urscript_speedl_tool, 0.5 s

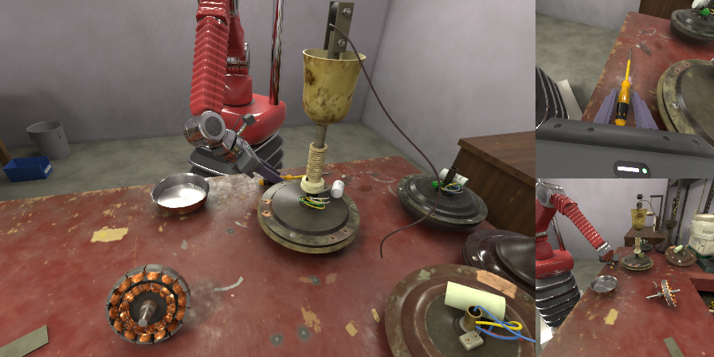R 50 460 674, 69 67 27, 36 0 -93, 36. Camera 479, 2 57 82, 100 -4 0

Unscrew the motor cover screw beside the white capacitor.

speedl(in_tool([0.110, -0.026, -0.055, 0.04, -0.19, -0.26]), a=5)
rq_move(255)
